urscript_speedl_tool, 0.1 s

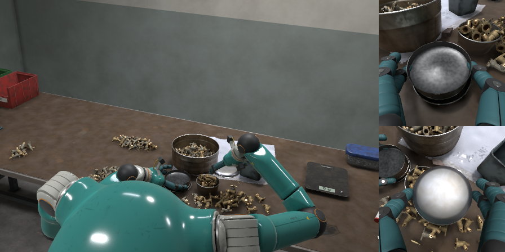R 178 778 1203, -19 79 59, 92 -6 38, 101, tips 0 -57 145, 12 64 147, -12 59 149. L -6 863 1239, 74 43 52, 54 9 -84, 101, tips 0 52 149, 12 -75 147, -12 -58 149. Camera 896, 2 45 89, 100 -5 0

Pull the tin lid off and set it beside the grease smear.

speedl(in_tool([-0.120, 0.185, -0.050, -0.29, -0.03, 0.38]), a=5) # right
rq_move(81) # right
set_thumb([0.000, 0.000, 0.000]) # right
set_index([0.000, 0.000, 0.000]) # right
set_middle([0.000, 0.000, 0.000]) # right
speedl(in_tool([0.000, 0.000, 0.000, 0.00, 0.00, 0.00]), a=5) # left
rq_move(81) # left
set_thumb([0.000, 0.000, 0.000]) # left
set_index([0.000, 0.000, 0.000]) # left
set_middle([0.000, 0.000, 0.000]) # left
